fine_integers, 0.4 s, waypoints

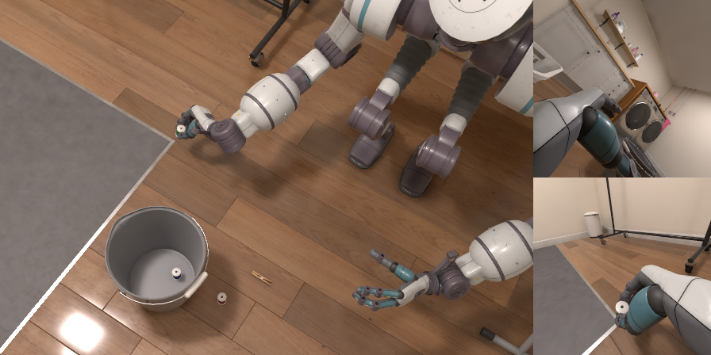R 410 -637 147, 33 -49 -80, -83 -56 0, 9, tips 20 45 153, 30 75 155, 6 73 154. L 587 105 348, 12 -99 0, -95 -12 -30, 119, tips 21 13 152, 30 -130 154, 6 -130 154. Camera 1238 42 1913, -42 -18 -89, -52 85 8
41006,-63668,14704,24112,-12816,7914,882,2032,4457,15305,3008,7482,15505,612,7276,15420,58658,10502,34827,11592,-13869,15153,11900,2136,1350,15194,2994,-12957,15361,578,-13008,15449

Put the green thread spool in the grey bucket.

48620,-59830,20930,24097,-12805,7931,0,2332,5357,15003,2959,6713,15280,613,7282,15437,58662,10511,34830,11576,-13880,15145,11900,2134,1348,15195,2994,-12954,15362,578,-13005,15450
